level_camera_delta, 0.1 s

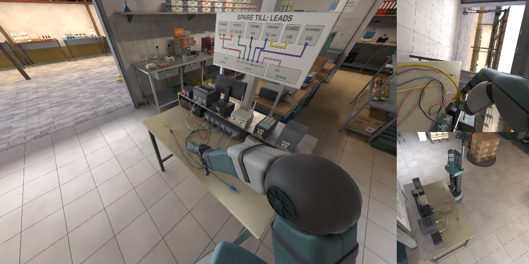R 0 565 505, 28 62 73, -92 -5 39, 0, tips 15 34 124, 16 58 126, 6 39 70. Base. Head 32 42. Camera 766, 0 67 74, 100 0 0

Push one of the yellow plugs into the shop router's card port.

R454500468498491502500t503525490i504477490m500500500
